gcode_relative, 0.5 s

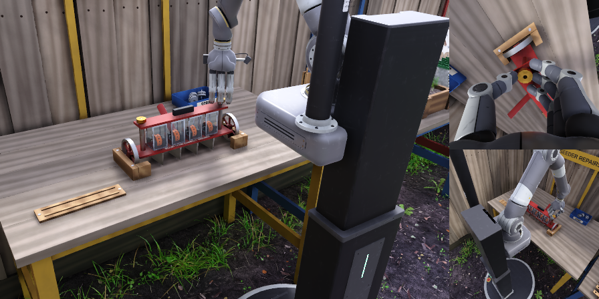R 556 23 188, 0 0 -100, -87 49 0, 26, tips 0 -24 176, 30 19 177, 0 25 179, -30 18 177. Base. Camera -634 756 719, 74 -48 -47, -52 -85 4

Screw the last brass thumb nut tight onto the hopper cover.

G91 G1 X-0.7 Y-0.2 Z-1.6 A0.0 B0.0 C-1.5 S11.6
M100 (thumb) 0.0 -1.8 0.1
M100 (middle) 0.0 1.9 0.9
M100 (ring) 0.0 1.3 0.0
